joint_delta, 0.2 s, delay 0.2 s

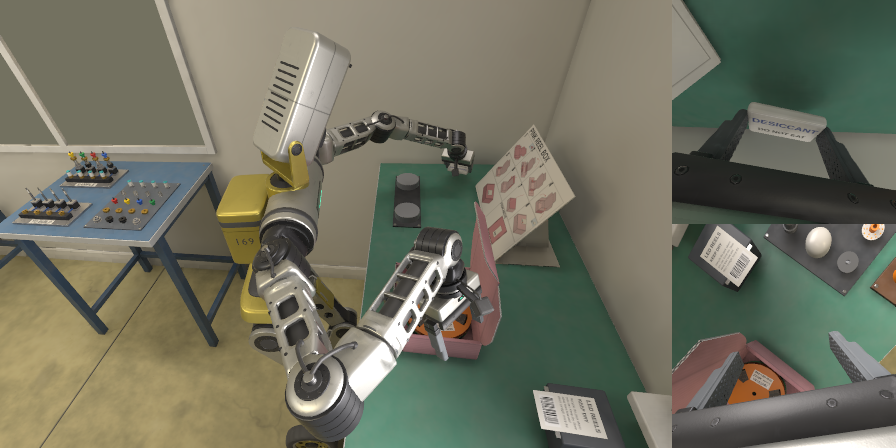R joints 114 71 -96 125 -93 98 -79, 390 -314 237, 26 -18 -95, -74 -66 -8, 100. L joints 88 42 -121 40 79 -54 -107, 608 557 59, 26 50 -82, -88 48 1, 79. Torso joints 408. Base. Camera 215 -708 858, -8 76 -64, 100 3 -8

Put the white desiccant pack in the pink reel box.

R501500501499501501500500 L607559463748485391562497 T499 B500500500
